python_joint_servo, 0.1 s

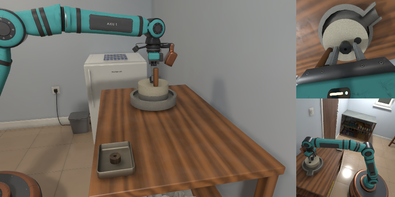R joints -4 23 73 0 84 22, 883 54 934, 0 0 -100, 31 95 0, 45. Camera 537 -803 1185, 32 87 -37, 94 -35 -1
arm.servo_j([-0.066, 0.395, 1.275, -0.003, 1.469, 0.386])
arm.gripper.move(0.045)

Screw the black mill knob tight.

arm.servo_j([-0.066, 0.394, 1.276, -0.004, 1.469, -0.164])
